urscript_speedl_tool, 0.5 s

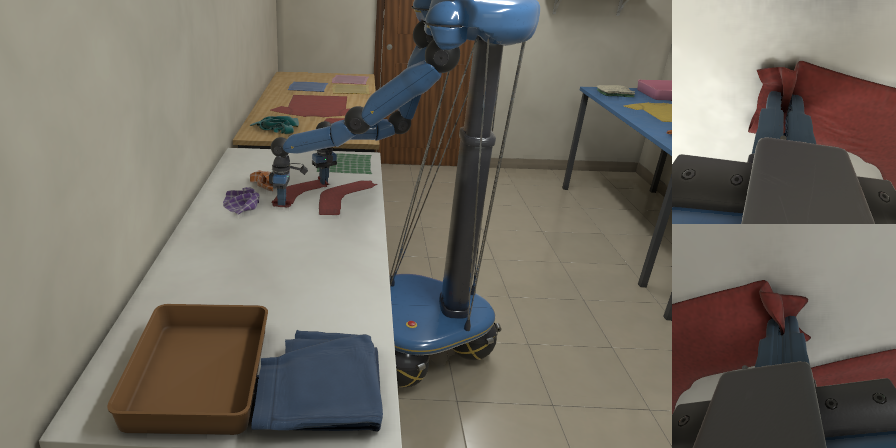R -34 936 2243, 0 100 0, 90 1 43, 4. L -196 936 2027, -1 100 0, 11 0 99, 8. Base. Camera 950, 1 45 89, 100 -2 0

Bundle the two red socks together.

speedl(in_tool([0.000, -0.002, -0.006, 0.01, 0.02, 0.00]), a=5) # right
rq_move(250) # right
speedl(in_tool([-0.001, 0.003, -0.007, -0.01, 0.02, 0.00]), a=5) # left
rq_move(232) # left
set_base([0.000, 0.000, 0.000])
